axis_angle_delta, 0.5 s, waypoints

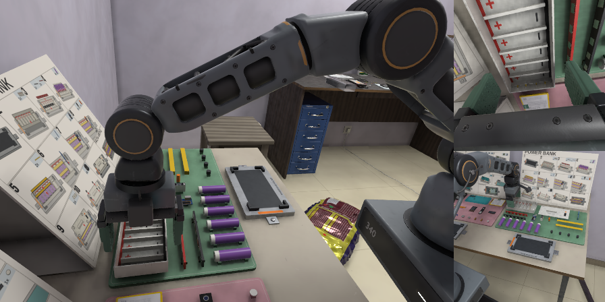R 634 32 859, 0 0 -100, -99 -16 0, 94. Base. Camera 555 385 1192, -10 -89 -44, -99 7 9

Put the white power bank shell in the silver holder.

position: 0.3 0.3 -2.4; rotation: 0.92 -0.38 0.06 0.1
base: 0.0 0.0 0.0
